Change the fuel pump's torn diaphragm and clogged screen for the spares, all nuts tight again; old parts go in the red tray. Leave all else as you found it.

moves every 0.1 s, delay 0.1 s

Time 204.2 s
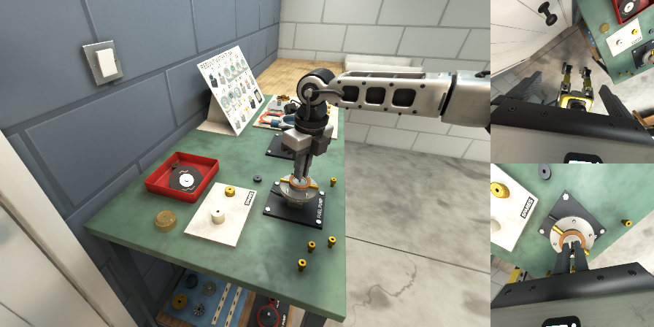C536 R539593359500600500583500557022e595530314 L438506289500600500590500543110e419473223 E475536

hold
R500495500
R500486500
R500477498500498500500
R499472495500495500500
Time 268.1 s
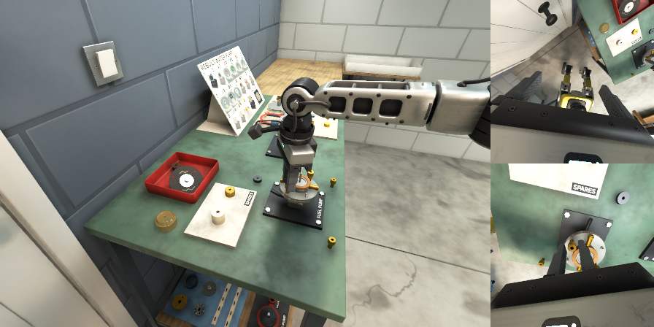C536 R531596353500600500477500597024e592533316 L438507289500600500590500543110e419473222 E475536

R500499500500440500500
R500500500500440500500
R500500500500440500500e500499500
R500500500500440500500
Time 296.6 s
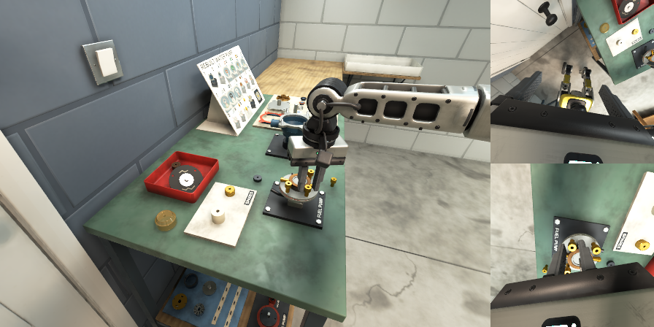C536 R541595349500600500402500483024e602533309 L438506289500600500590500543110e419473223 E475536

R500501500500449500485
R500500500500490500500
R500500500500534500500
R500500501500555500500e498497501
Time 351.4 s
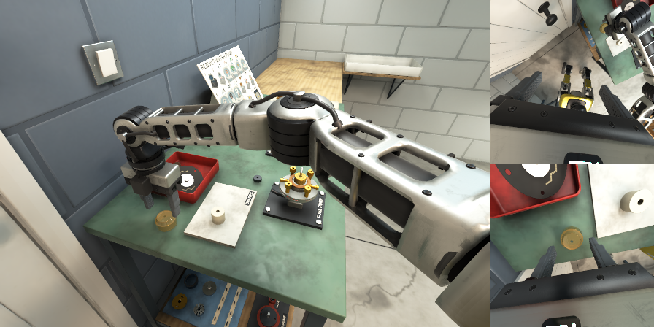C536 R456606342500600500595500467063e524540320 L438506289500600500590500543110e419473223 E475536

R500514500
R500514501
R500514501
R499514500
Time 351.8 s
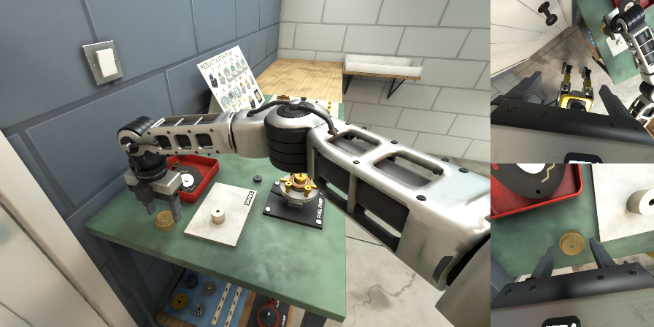C536 R456612342500600500594500467063e523543320 L438506289500600500590500543110e419473223 E475536

R499512500
R500509500
R500504500
hold
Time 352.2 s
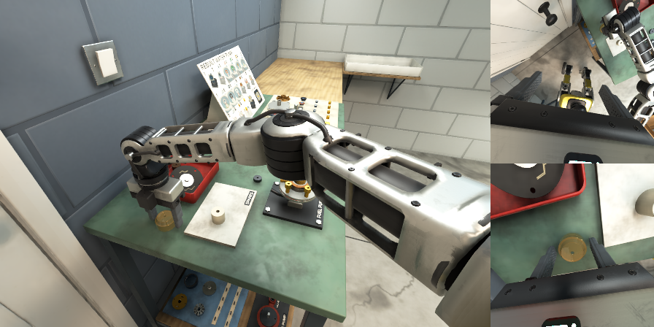C536 R456616342500600500594499467063e522546319 L438506289500600500590500543110e419473223 E475536

R500500500500500500484
hold
hold
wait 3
R500490500
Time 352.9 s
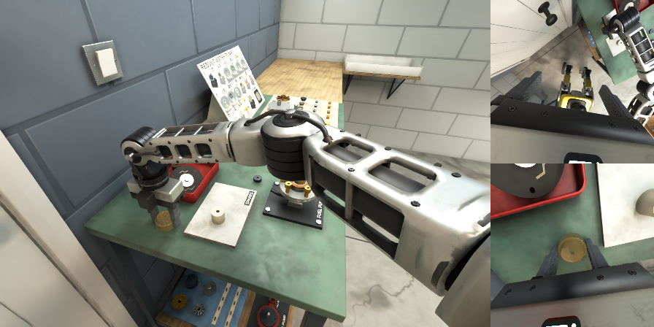C536 R456616342500600500595500467049e522546319 L438506289500600500590500543110e419473223 E475536

R500480500
R500471500
R500468500
R500466500
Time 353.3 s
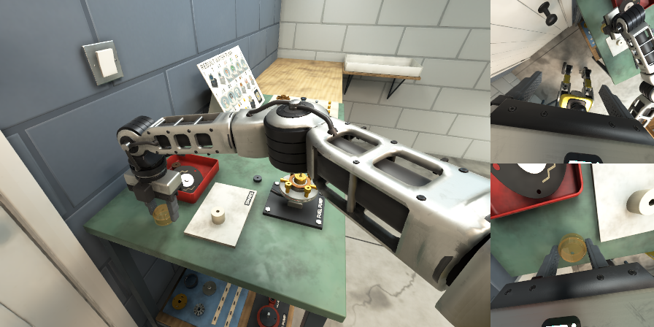C536 R456609342500600500595500467049e523542320 L438506289500600500590500543110e419473223 E475536

R500466500
R500466500
R502466500
R508466501
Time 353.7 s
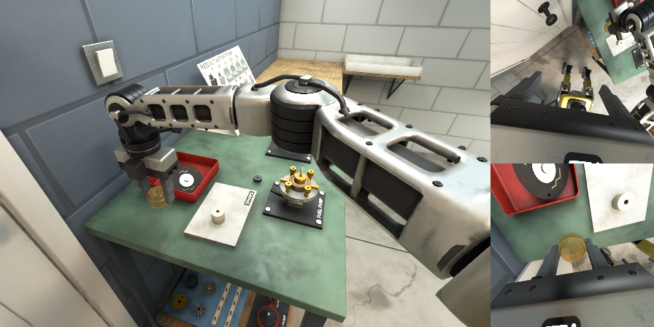C536 R456594342500600500594500467049e524534320 L438506289500600500590500543110e419473223 E475536

R518468504e519480505
R533477507e535483509
R546488509
R553496511500500500500
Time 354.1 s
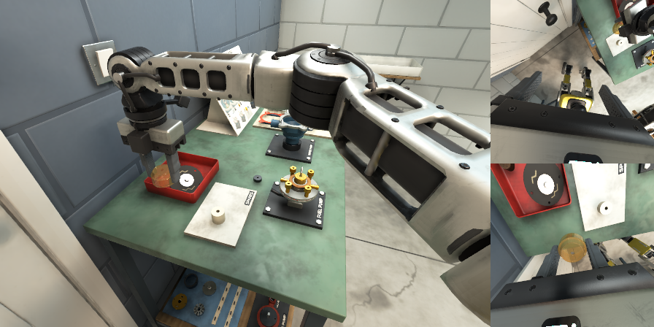C536 R464581344500600500595500467049e533526323 L438506289500600500590500543110e419473223 E475536

R555499511
R555500510
R555500511
R555500511
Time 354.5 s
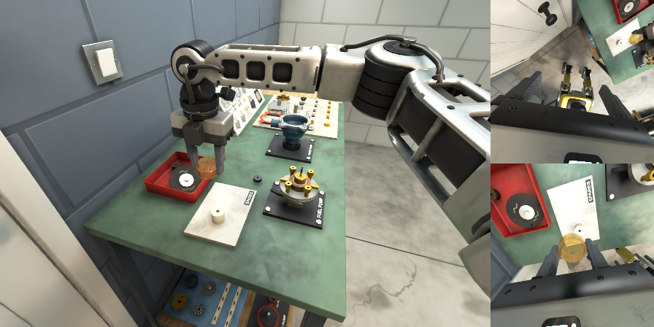C536 R484580348500600500594500467049e556526326 L438506289500600500591500543110e419473223 E475536

R555500511
R555500511
R555500511
R554500511
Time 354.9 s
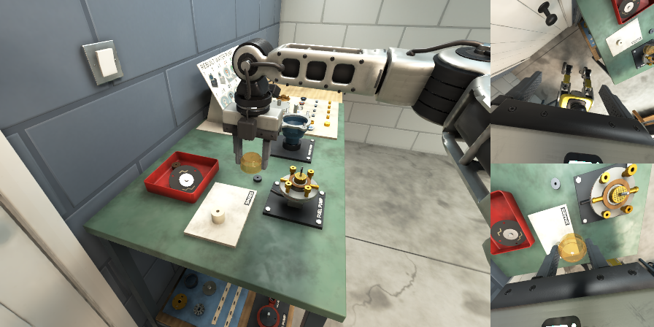C536 R511580353500600500594500467049e577527322 L438506289500600500590500543110e419473223 E475536

R552500510
R545500509
R535502507
R521506504
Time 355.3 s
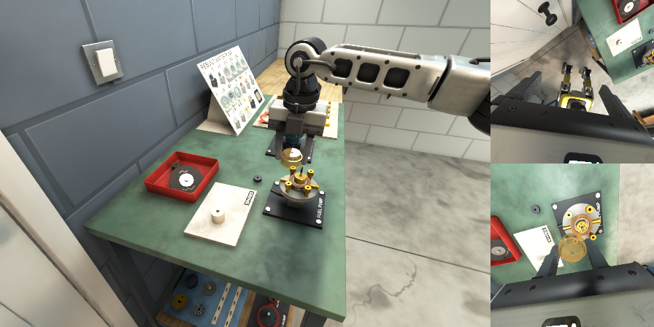C536 R533580358500600500595500467049e592529316 L438506289500600500590500543110e419473223 E475536

R509510502e506500496
R502507501
R499502500
hold
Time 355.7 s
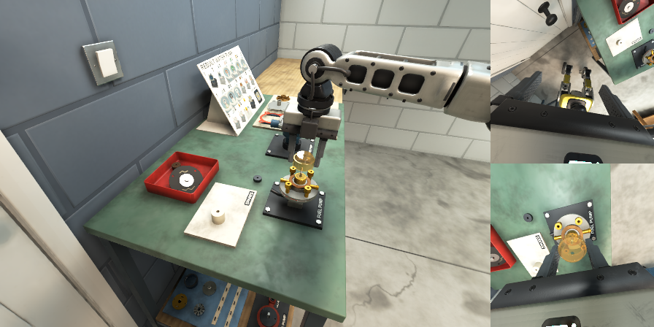C536 R539583359500600500595500467049e595530314 L438506289500600500591500543110e419473222 E475536

hold
R500506500
R500512500
R500515500
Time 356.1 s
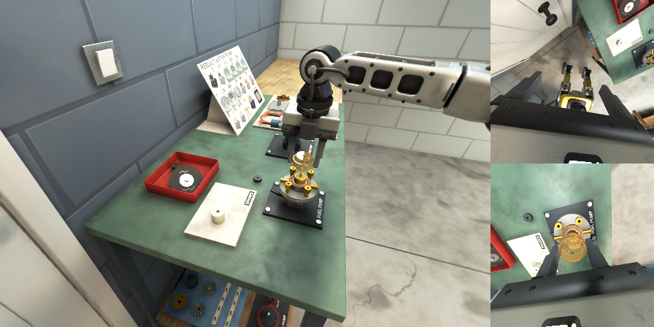C536 R539584359500600500595500467049e595530314 L438507289500600500590500543110e419473223 E475536

R500514501
R500512500
R500509500
R500508500
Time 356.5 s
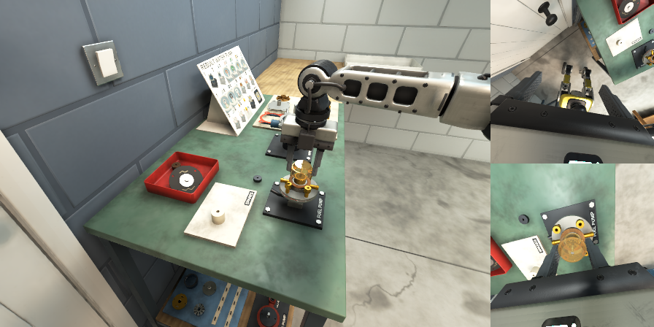C536 R539590359500600500595500467049e595532314 L438507289500600500590500543110e419473223 E475536

R500508500
R500508500
R500508500
R500506500
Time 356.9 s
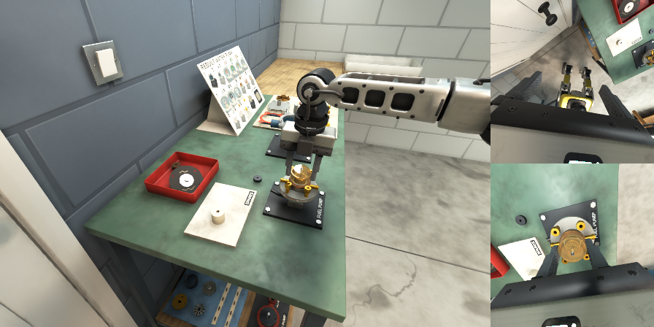C536 R539593359500600500595500467049e595533314 L438507289500600500590500543110e419473223 E475536

hold
hold
R500501500500500500515
hold
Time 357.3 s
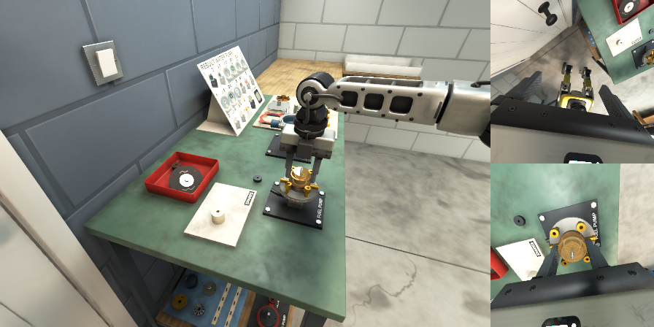C536 R539595359500600500595500467049e595534314 L438507289500600500590500543110e419473223 E475536

hold
hold
R500494500
R500485500
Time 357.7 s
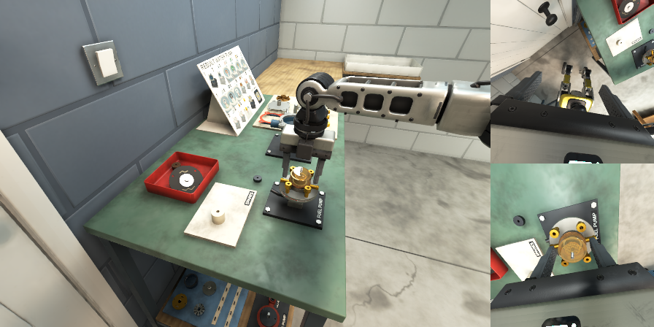C536 R539595359500600500595500467064e595534314 L438507289500600500590500543110e419473223 E475536

R499476501500499500500
R499470501500497500500
R494474506500485500494
R486485514500467500500
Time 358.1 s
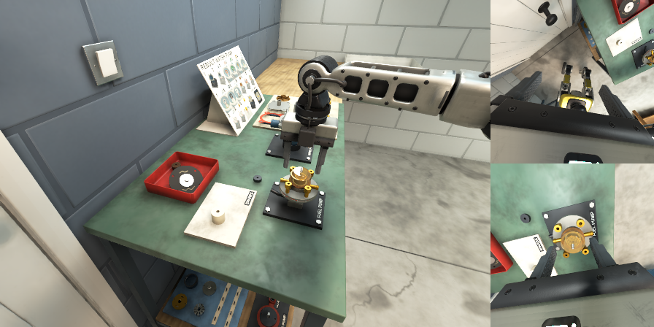C536 R538586359500600500595500469064e595531314 L438507289500600500590500543110e419473223 E475536

R479495520500453500491e473494515
R476499523500447500500
R476499523500445500494
R477501523500444500500
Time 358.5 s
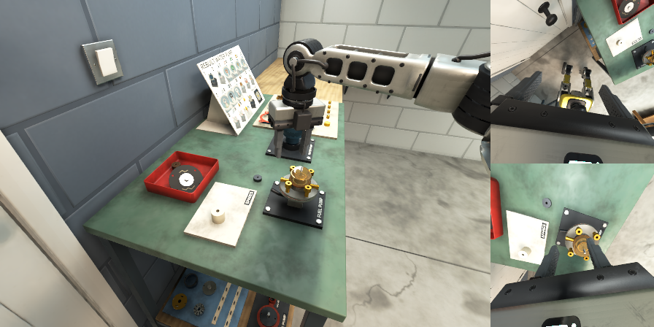C536 R531581367500600500595500531053e585529319 L438506289500600500590500543110e419473223 E475536

R477502523501445500495
R477503523501445500500
R478510522500447500496
R479522520500451500500
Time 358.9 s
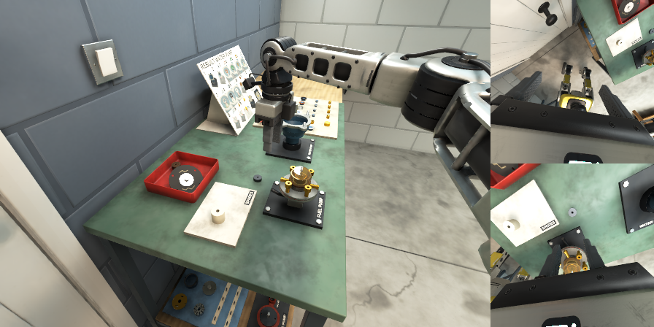C536 R520582377500600500542500591042e570530324 L438506289500600500591500543110e419473223 E475536

R484533515501463500500
R492540508501480500500
R498540503
R500537501500498501500
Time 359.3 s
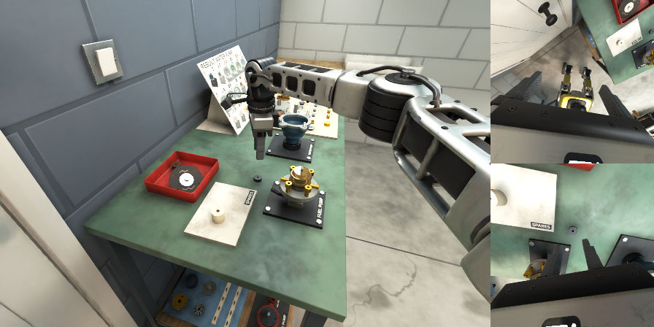C536 R514595383501600500490500599038e558536326 L438506289500600500591500543110e419473223 E475536

R500529500
R501520500
R501511500
R500504500
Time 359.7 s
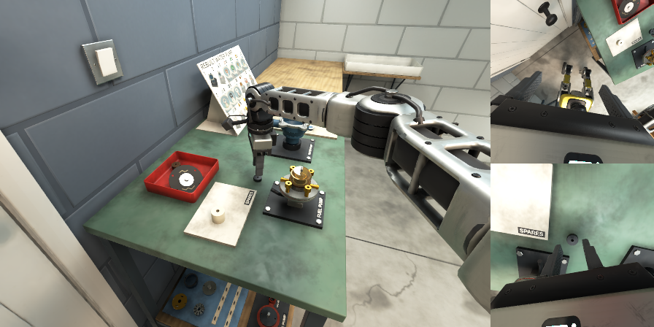C536 R514608383500600499488501599038e557542326 L438506289500600500590500543110e419473223 E475536

hold
hold
R500505500
R500511500
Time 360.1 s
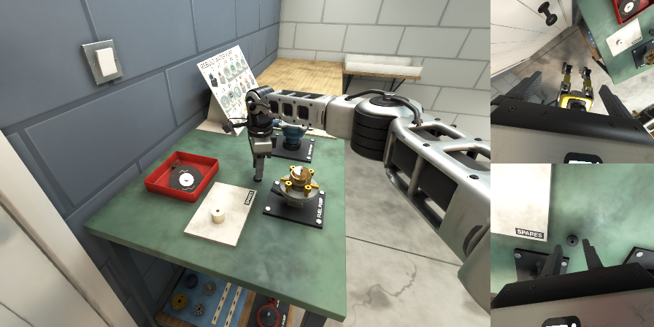C536 R514609383500600500488500599038e557543326 L438506289500600500590500543110e419473223 E475536

R500514500
R500513500
R500511500
R500508500
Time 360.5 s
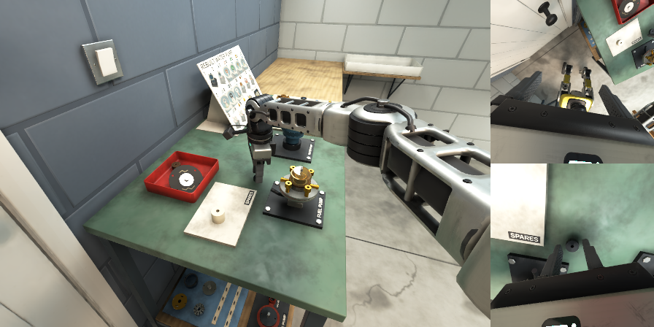C536 R514614383500600500488500599038e556545326 L438506289500600500590500543110e419473223 E475536

R500505500
hold
hold
R500500500500500500482
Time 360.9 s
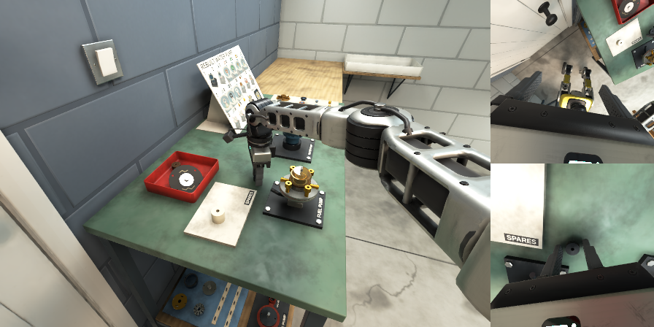C536 R514616383500600500488500599038e555547326 L438506289500600500590500543110e419473223 E475536

hold
hold
hold
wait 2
R500490500
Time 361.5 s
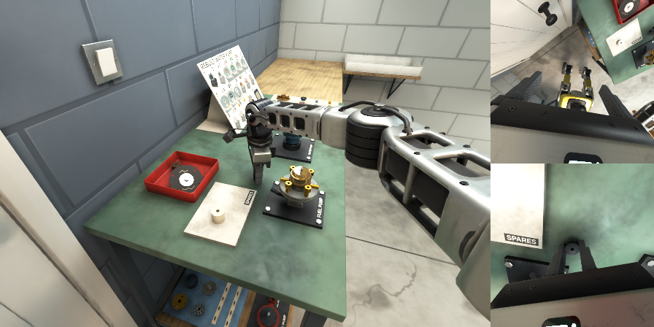C536 R514616383500600500488500599025e555547326 L438506289500600500590500543110e419473223 E475536

R500480500
R500472501
R500470500
R500467500
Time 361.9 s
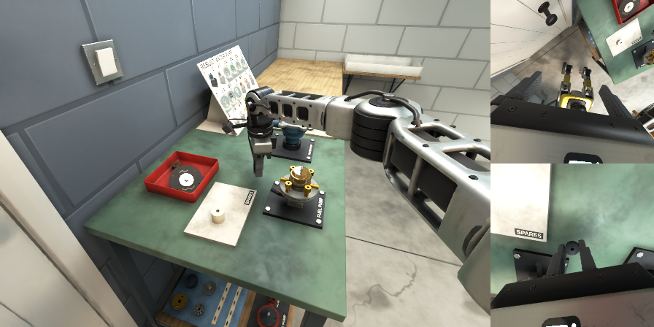C536 R514607383500600500488500599025e557543326 L438506289500600500590500543110e419473223 E475536

R500467500
R500468500
R501468499500499500500e501481501
R504467496500492500500
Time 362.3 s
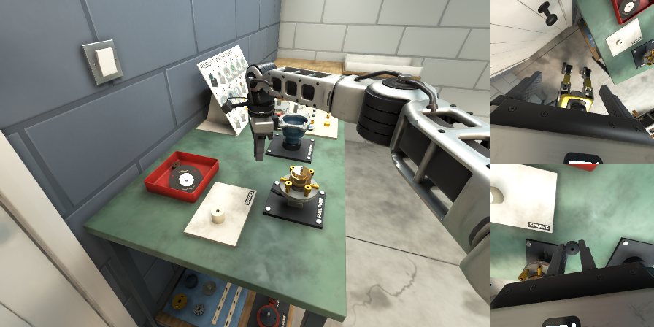C536 R514593383500600500488500599025e558537326 L438506289500600500591500543110e419473223 E475536

R508467492500481500500
R515475485500466500500
R520484480500454500500
R523493478500448500500
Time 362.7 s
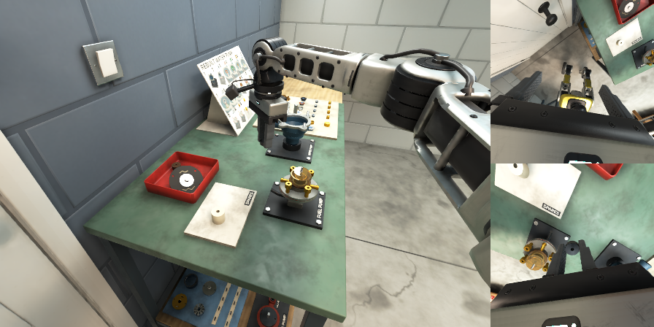C536 R517582380500600500460500592025e565530325 L438507289500600500590500543110e419473223 E475536

R523497478500447500500
R523500477499446499500
R523500477499446499500
R522500478499447500500
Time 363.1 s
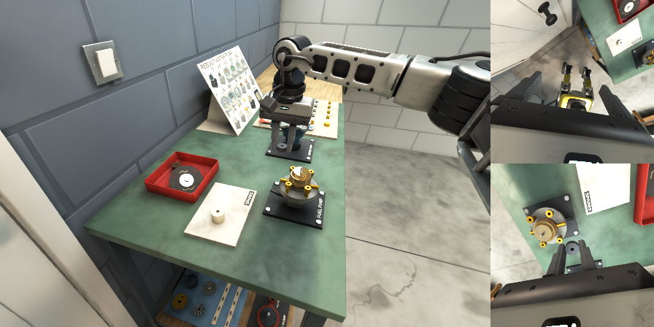C536 R529580369500600500404500526025e581530321 L438506289500600500590500543110e419473223 E475536

R521500479500450500500
R518502482500457500500
R515503486500465500500e518500489
R509506491499479500500
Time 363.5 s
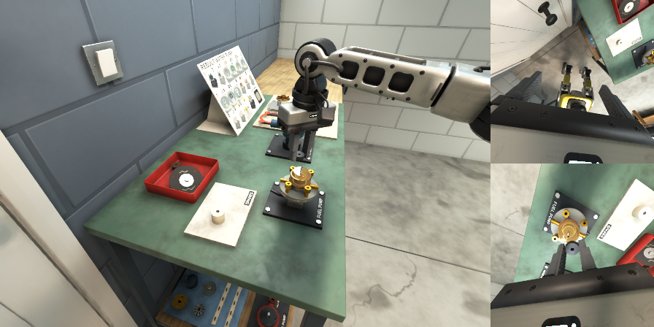C536 R537581360500600500409500459025e593532316 L438506289500600500591500543110e419473223 E475536

R503508496499491500500
R500507499
hold
R500500500
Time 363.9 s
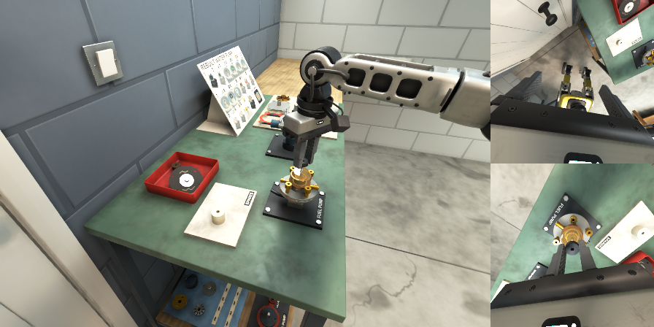C536 R539584358500600499416500446025e595532314 L438507289500600500590500543110e419473222 E475536

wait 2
R500502501
R500505501
R500507500
R500507500
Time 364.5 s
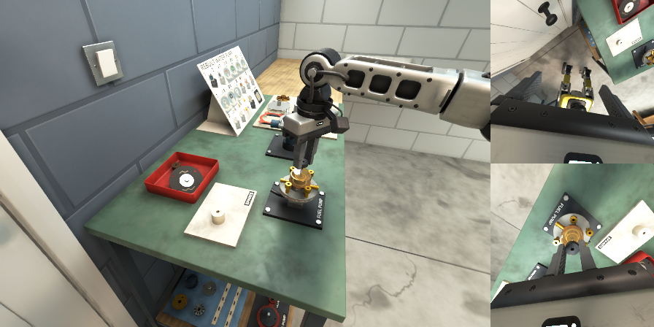C536 R539585359500600499415500447025e595533314 L438507289500600500590500543110e419473223 E475536

R500506500
R500507501
hold
R500501501501500500500
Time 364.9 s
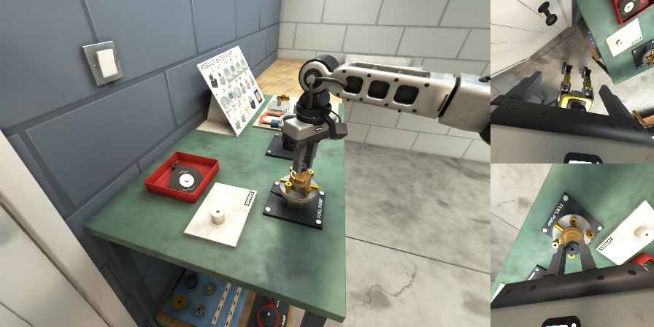C536 R539587358500600499415499447025e595534314 L438507289500600500590500543110e419473222 E475536

hold
hold
R500501501501524500500
R500501501500548500500
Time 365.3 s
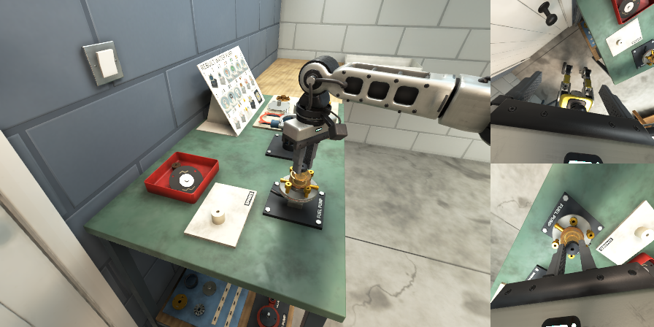C536 R539587359500600500413500450025e595534314 L438507289500600500590500543110e419473223 E475536

R500501501500558500500
R500501501500559500500e501497499
R500501501500558500500
R500501501500558500500
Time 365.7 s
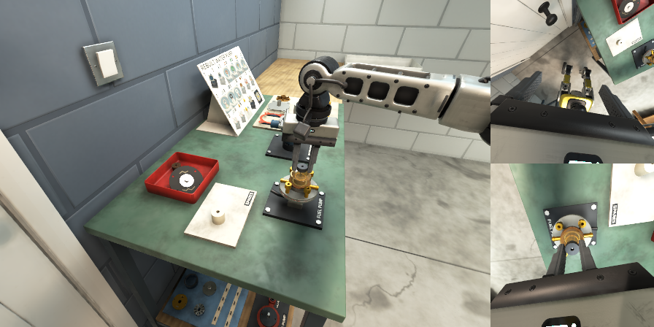C536 R539588359500600500405500532025e596534314 L438507289500600500591500543110e419473223 E475536

R500501501500558500500
R501501501500559500500
R501501501500558500500
R501501501500558500500e498497501
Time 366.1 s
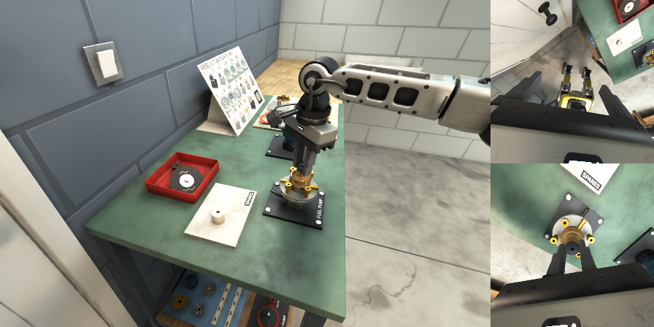C536 R539588359500600500463500593025e596534314 L438507289500600500590500543110e419473223 E475536

R501501501500558500500
R501501500500558500500
R501501500500558500500
R501501500499558500500
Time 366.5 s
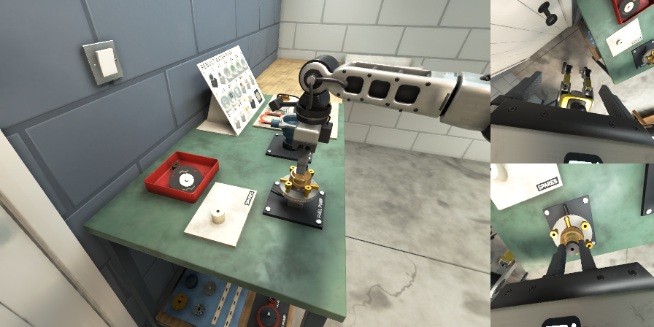C536 R539587359500600500547500588025e596533314 L438506289500600500591500543110e419473223 E475536

R500501500499558500500
R500501500500558500500e498497501
R500501500500558500500
R500501500500558500500
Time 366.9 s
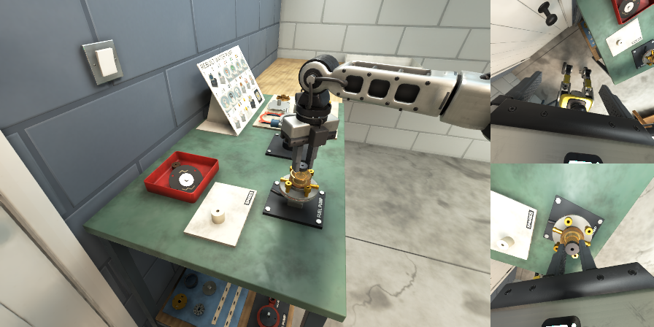C536 R539587359500600500598500522025e595532314 L438506289500600500590500543110e419473223 E475536

R500501500500558500500
R500501500500558500500
R500501500500558500500e500498500
R500501500500558500500
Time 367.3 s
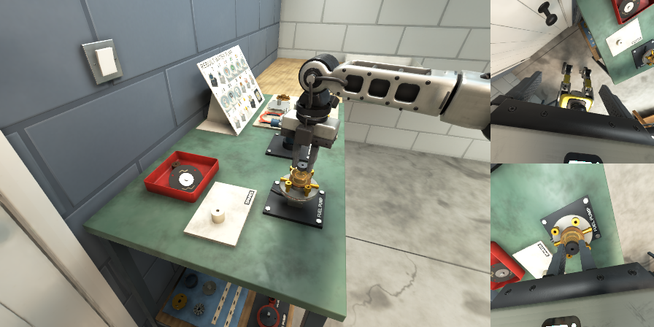C536 R539587359500600500580500440025e595532314 L438506289500600500591500543110e419473223 E475536

R500501500500558501500
R499501500500558501500
R499501500500559500500e500499500
R499501500500554500500
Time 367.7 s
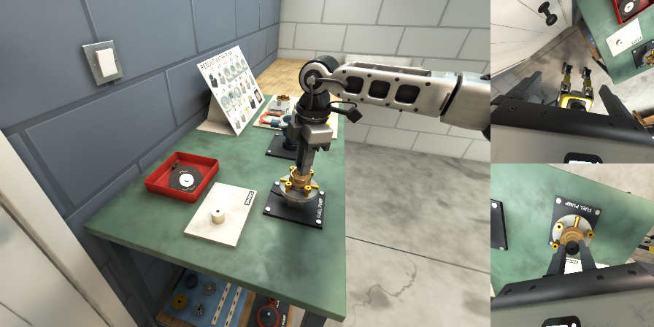C536 R539587359500600500516500401025e596533314 L438506289500600500590500543110e419473223 E475536

R499501500500534500500
hold
hold
hold
